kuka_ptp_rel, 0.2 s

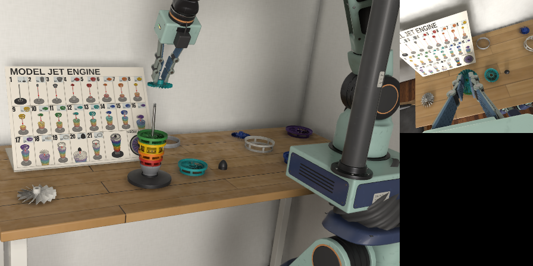R joints -84 15 -26 102 -25 50 73, 386 395 1063, 50 0 -86, 0 -100 0, 16. Torso joints 313. Base. Camera -768 911 1300, 83 -47 -30, -46 -88 10

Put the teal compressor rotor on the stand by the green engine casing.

PTP_REL {A1 -0.48, A2 0.69, A3 0.83, A4 -0.40, A5 -0.06, A6 -0.33, A7 -0.08}
GRIP(0.3)
